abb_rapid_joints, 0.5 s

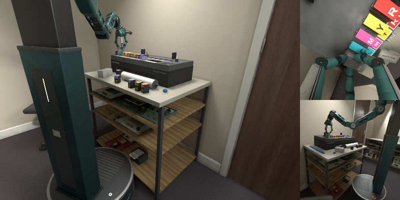R joints -20 48 73 -26 -84 -143, 657 151 995, 9 2 -100, -92 38 -8, 23, tips 0 -19 152, 17 10 152, -17 10 152. Torso joints 680. Base. Camera -582 -636 1107, 85 35 -38, 39 -92 2
MoveAbsJ [-19.5,48.4,72.7,-26.3,-84.2,-143.3], vmax, fine, tool0;
g_MoveTo 22.7;
Set_thumb [0.0,-18.8,151.6];
Set_index [17.3,10.0,151.9];
Set_middle [-17.4,10.1,151.7];
Set_torso [680.2];
Set_base [0.0,0.0,0.0];

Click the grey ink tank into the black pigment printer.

MoveAbsJ [-19.6,54.1,60.0,-26.4,-83.1,-142.7], vmax, fine, tool0;
g_MoveTo 8.1;
Set_thumb [0.0,-6.2,145.6];
Set_index [-6.6,3.0,139.0];
Set_middle [5.6,3.1,140.7];
